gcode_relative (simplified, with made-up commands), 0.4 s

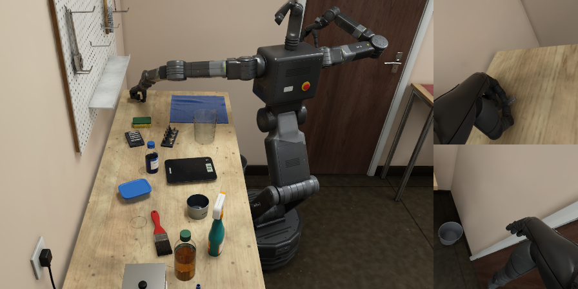R 332 -376 476, 0 0 -100, 95 30 0, 96, tips 15 -12 123, 21 106 124, 4 106 125, -13 107 122, -28 104 102. L 527 609 149, 0 0 -100, -89 -46 0, 0, tips 18 -35 106, 19 -54 108, 7 -43 70, -10 -40 62, -21 -39 56. Base. Camera -1476 1091 1242, 74 -37 -56, -41 -91 5

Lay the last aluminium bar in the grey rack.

T1 G91 G1 X0.4 Y0.2 Z-0.1
T2 G91 G1 X-16.0 Y10.8 Z28.2 A-0.1 B-0.2 C-0.5 S0.0
T2 M100 (middle) 0.0 -0.1 -3.3
T2 M100 (ring) 0.1 0.1 -1.7
T2 M100 (little) -0.5 -0.1 -2.1
